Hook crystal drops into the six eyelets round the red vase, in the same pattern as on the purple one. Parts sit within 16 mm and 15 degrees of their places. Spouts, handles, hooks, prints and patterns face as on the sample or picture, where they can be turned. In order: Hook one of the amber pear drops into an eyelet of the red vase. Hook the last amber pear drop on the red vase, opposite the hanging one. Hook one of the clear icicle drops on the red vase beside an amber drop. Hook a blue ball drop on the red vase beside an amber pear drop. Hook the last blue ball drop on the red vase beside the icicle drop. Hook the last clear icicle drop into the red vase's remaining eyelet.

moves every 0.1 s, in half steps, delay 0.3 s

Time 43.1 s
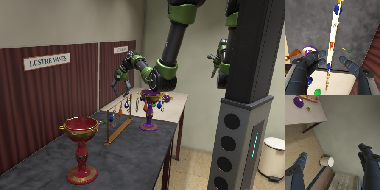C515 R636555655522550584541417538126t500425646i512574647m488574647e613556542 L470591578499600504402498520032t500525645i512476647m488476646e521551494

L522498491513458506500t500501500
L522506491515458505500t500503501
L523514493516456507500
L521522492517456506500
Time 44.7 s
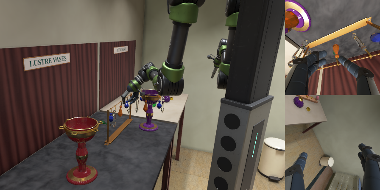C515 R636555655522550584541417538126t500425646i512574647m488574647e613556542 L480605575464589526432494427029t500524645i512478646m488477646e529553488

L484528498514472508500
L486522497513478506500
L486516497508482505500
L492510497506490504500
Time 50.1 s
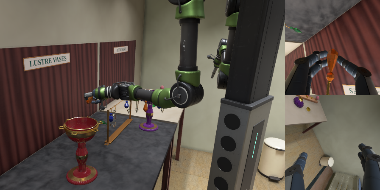C515 R636555655522550584541417538126t500425646i512574647m488574647e613556543 L426592537435546561424464446017t500518644i512480646m488487645e541555461

L426502421488514502500
L455500445492510501500
L472498461496506500500
L479498469496504500500
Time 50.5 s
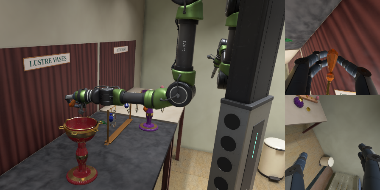C515 R636555655522550584541417538126t500425646i512574647m488574647e613556543 L408593522440548564420457458017t500518644i512480646m488487645e534556466

L479500469495504498500
L482502470495504498500
L479500469495506498500
L478502459494506496500
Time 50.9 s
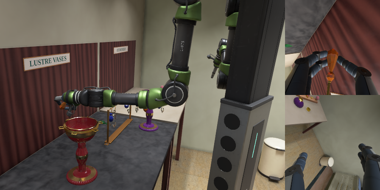C515 R636555655522550584541417538126t500425646i512574647m488574647e613556542 L402593515443550565419455463017t500518644i512481646m488488645e531556467

L468504429491512493500
L460508397487514488500
L460510374485518482500
L469514364483518479500
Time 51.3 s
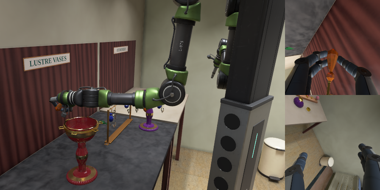C515 R636555655522550584541417538126t500425646i512574647m488574647e613556542 L399593509446553565417456467017t500518644i512481646m488488645e527556467

L482514361485518478500
L493512361485516478500
L506510362486516475500
L520510364486516475500
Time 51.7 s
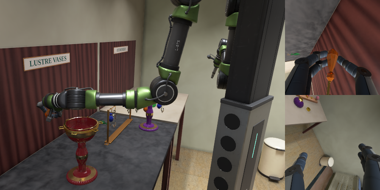C515 R636555655522550584541417538126t500425646i512574647m488574647e613556542 L392596489459564565410462480017t500518644i512481646m488488645e515554464

L534508367486516475500
L547510372487514477500
L563512381488514479500
L578516392489512478500
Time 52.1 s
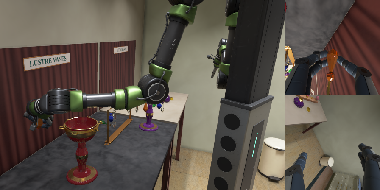C515 R636555655522549584541417538126t500425646i512574647m488574647e613556542 L394598465474573563404474492017t500518644i512481646m488488645e506551457

L591518409490512480500
L600522425493510481500
L604524442493510483500
L606524457494508485500
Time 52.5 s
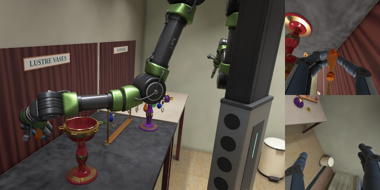C515 R636555655522549584541417538126t500425646i512574647m488574647e613556542 L405601445489580559401486500017t500518644i512481646m488488645e505550451

L601522473495508487500
L593518485496508489500
L578514496499506492500
L561508502500506494500
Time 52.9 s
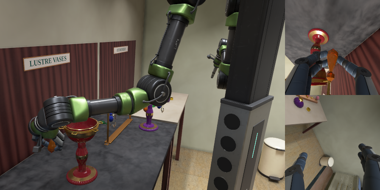C515 R636555655522549584541417538126t500425646i512574647m488574647e613556543 L422605435500583556400496506017t500518644i512481646m488488645e512552452

L536504503
hold
hold
hold
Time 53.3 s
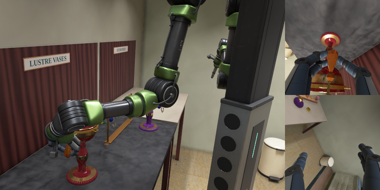C515 R636555655522549584541417538126t500425646i512574647m488574647e613556543 L434608434505583555400500509017t500518644i512481646m488488645e517554454

hold
L502498499
hold
L504498500
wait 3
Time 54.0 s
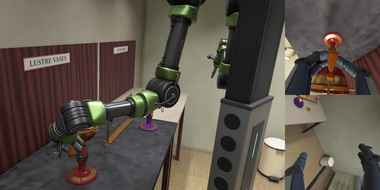C515 R636555655522549584541417538126t500425646i512574647m488574647e613556543 L436608435507583555401501510017t500518644i512481646m488488645e518554455

L501498513497500497500
L503498525496500495500
L504500533496500495500
L505502528
L503506518
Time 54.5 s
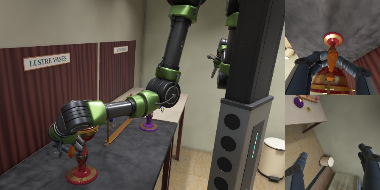C515 R636555655522549584541417538126t500425646i512574647m488574647e613556543 L436608436507583555401502510017t500518644i512481646m488488645e519554456

L501512508
L501514502
L502512499
L502508499
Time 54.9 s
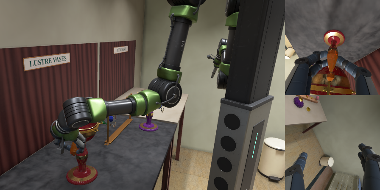C515 R636555655522550584541417538126t500425646i512574647m488574647e613556543 L437609440509584553401504510017t500518644i512481646m488488645e520554458

hold
hold
hold
Lt500494499i500510497m500504499
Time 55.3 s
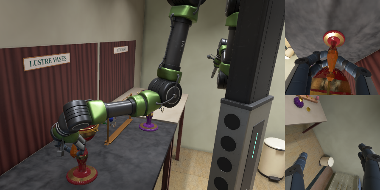C515 R636555655522549584541417538126t500425646i512574647m488574647e613556543 L437611440509584554401504510017t500518644i512481646m488488645e520554458

L502500499t500498499i500504499m500501499
Lt500501500i500499500m500499500
Lt500502499i500497500m500497500
L501496497t500503500i500496500m500496500
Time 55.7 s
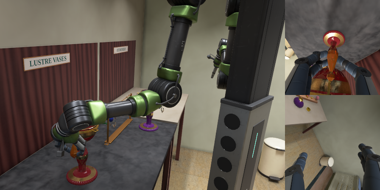C515 R636555655522549584541417538126t500425646i512574647m488574647e613556543 L437611440509584554401504510018t500519645i512481646m488488645e520554458

L500492496t500504500i500496500m500495500
L500482489t500505501i500496500m500492501
L499476481i500498500m500492502
L498474468501498502500m500493502
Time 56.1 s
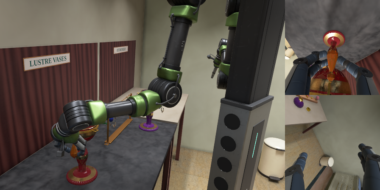C515 R636555655522549584541417538126t500425646i512574647m488574647e613556543 L437611440509584554401504510024t500522645i512477647m488484645e520554457

L497478458500494504500
L486482454499492509500t500501500
L472486455499490513500
L455490466500486517500m500499500
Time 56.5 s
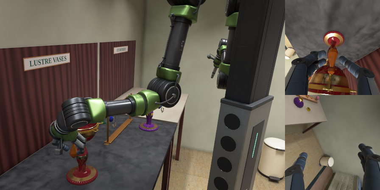C515 R636555655522549584541417538126t500425646i512574647m488574647e613556543 L436607436507584554400503509033t500525645i512475647m488476647e519554456

L439490481502484521500t500496500i500504500m500504500
L425492499502482523500t500498499i500502499m500502499
L415492518504482526500t500494499i500505499m500506499
L405492537505480528500t500499500i500501500m500501500
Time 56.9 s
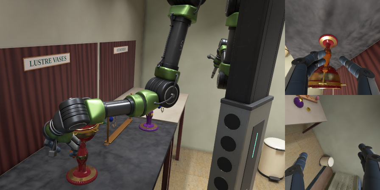C515 R636555655522549584541417538126t500425646i512574647m488574647e613556543 L429605430496584554400494502033t500526645i512475647m488476647e516553453

L402492551505478530500t500495499i500504499m500504499
L399490567505478530500t500500501i500501501m500500501
L403490581505476530500t500497500i500502500m500502500
L410488593505474530500t500501501i500500501m500499501
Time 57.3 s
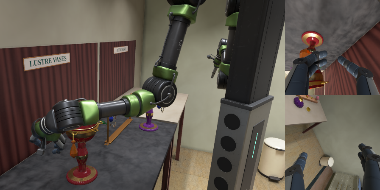C515 R636555655522549584541417538126t500425646i512574647m488574647e613556543 L413604434477581554403479490025t500522645i512479646m488479646e514553454

L418486603505474530500
L430482613505474530500
L439478620505474530500
L454474625506474528500
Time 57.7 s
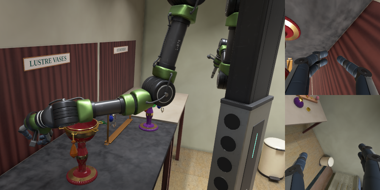C515 R636555655522549584541417538126t500425646i512574647m488574647e613556543 L396602449456573552410463476023t500520645i512480647m488480647e514553458

L466472629508474525500
L482468631509474522500
L495466631510476520500
L513464628510476515500
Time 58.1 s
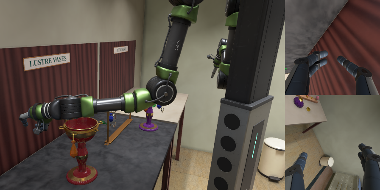C515 R636555655522549584541417538126t500425646i512574647m488574647e613556543 L386598470438563546422450462024t500521645i512480647m488480647e518555464

L529466624511476511500
L550468618512476508500
L566472609512476504500
L583476598515478501500
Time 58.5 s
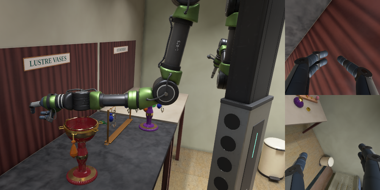C515 R636555655522550584541417538126t500425646i512574647m488574647e613556542 L386592492426554539434446449024t500521645i512480647m488480647e523555468

L598480591516478496500
L608486580516478492500
L616488571516478487500
L623492562518478485500
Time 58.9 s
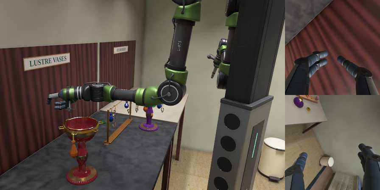C515 R636555655522550584541417538126t500425646i512574647m488574647e613556542 L399588510420550533442450436024t500521645i512480647m488480647e531556467

L625494557516478481500
L627498551517478478500
L628502547516480475500
L627508545515480473500
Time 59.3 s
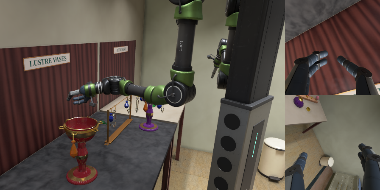C515 R636555655522550584541417538126t500425646i512574647m488574647e613556542 L419587522420554527448461424024t500521645i512480647m488480647e537556463

L627512545514482471500
L625520546514482471500
L622526549514484469500
L612534551511484468500
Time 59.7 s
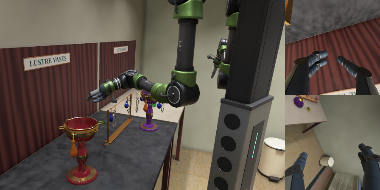C515 R636555655522550584541417538126t500425646i512574647m488574647e613556543 L441588531426563523453476415024t500521645i512480647m488480647e537555460

L600542553509486469500
L582550556507486469500
L563558557505486470500
L538560558504486473500
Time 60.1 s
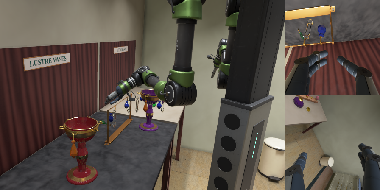C515 R636555655522550584541417538126t500425646i512574647m488574647e613556543 L462594539436574521458490410024t500521645i512480647m488480647e534556462

L517562556501486476500
L502556549501486480500
L491546538501488485500
L490528523500492489500
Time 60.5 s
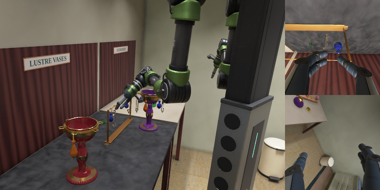C515 R636555655522550584541417538126t500425646i512574647m488574647e613556543 L470604549447583518465498406024t500521645i512480647m488480647e531555473

hold
hold
hold
hold
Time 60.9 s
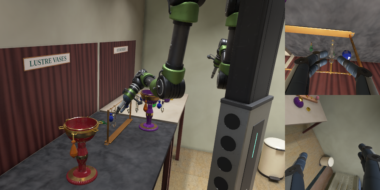C515 R636555656522550584541417538126t500425646i512574647m488574647e613556542 L469611555452587515470500404024t500521645i512480647m488480647e528554481

hold
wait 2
L499500496
hold
hold
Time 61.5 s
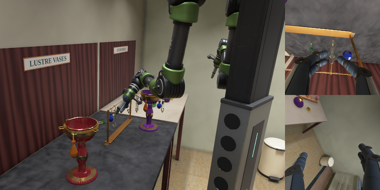C515 R636555655522550584541417538126t500425646i512574647m488574647e613556542 L469611555452587515470500404024t500521645i512480647m488480647e528554481

L491512499
L482526503
L474538506
L474540506
L478534504501502502500
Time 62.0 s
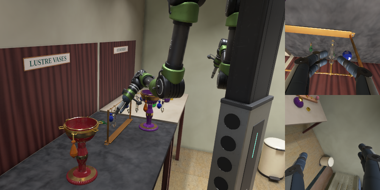C515 R636555655522550584541417538126t500425646i512574647m488574647e613556542 L468613555452587515470500404024t500521645i512480647m488480647e528554482

L484526502
L492516501
L496510500500500500500t500496500i500504500m500505500
Lt500495500i500505500
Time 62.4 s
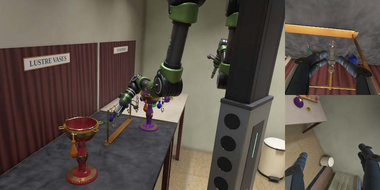C515 R636555656522550584541417538126t500425646i512574647m488574647e613556542 L464619556452586515470500405024t500521645i512480647m488480647e526554485

L497502499t500495500i500505500m500506500
Lt500495500i500505500m500505500
L499500498t500498499i500502499m500503499
Lt500494498i500505498m500505498
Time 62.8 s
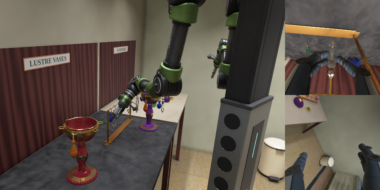C515 R636555655522550584541417538126t500425646i512574647m488574647e613556542 L463620556452586515470500405016t500517645i512484647m488484647e525553486

Lt500492496i500507497m500507497
Lt500492497m500506498
hold
Lt500494498
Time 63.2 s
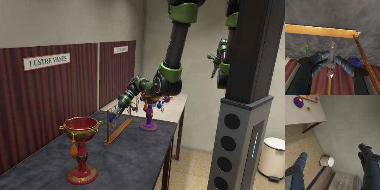C515 R636555655522550584541417538126t500425646i512574647m488574647e613556542 L463621556452586515470500405010t500514645i512486646m488488646e525553486

L501496497
L501488497
L501482497t500496499i500505499m500504499
L501478497t500497499m500503499
L507480495i500504499
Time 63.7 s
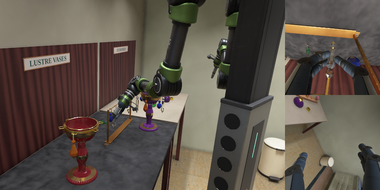C515 R636555655522550584541417538126t500425646i512574647m488574647e613556542 L463620556452586515470500405009t500513644i512486646m488488646e526553486

L516480492t500496499
L525486482499502503500t500495498i500505498m500504498
L527494466498506505500t500494498i500506498m500505498
L524506446497512508500
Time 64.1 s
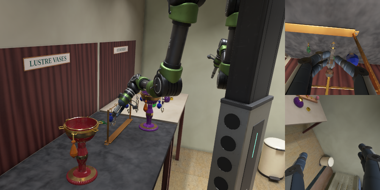C515 R636555655522550584541417538126t500425646i512574647m488574647e613556542 L464617556452586515470500405009t500514644i512486646m488488646e526554484

L517516429495516508500
L508522415492522512500t500494498m500505498
L500528406491526514500
L488532404490528519500
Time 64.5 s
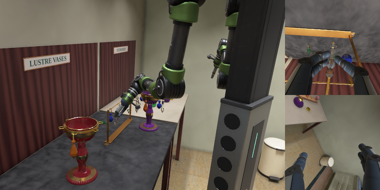C515 R636555656522550584541417538126t500425646i512574647m488574647e613556542 L468617550450585516466498406009t500513644i512487646m488488646e530555475

L476534404488530520500
L464534413489532521500
L454532421487536522500
L445528436487536522500
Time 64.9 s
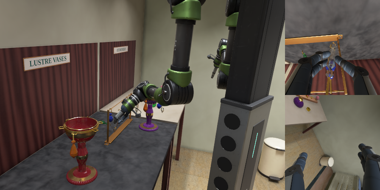C515 R636555655522550584541417538126t500425646i512574647m488574647e613556542 L468621537446582519454490412009t500513644i512487646m488488646e534556463

L434524451487538522500
L423522472488538520500
L414518488488540518500
L404514507487540516500
